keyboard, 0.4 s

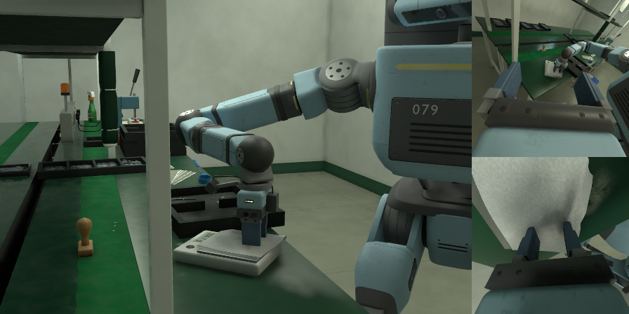R 41 345 977, 0 100 0, 27 0 96, 43. L 354 19 637, -89 7 44, 43 -15 89, 94. Camera 391, 0 18 98, 100 0 0

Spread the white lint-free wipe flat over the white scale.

R> d3 w5 q2
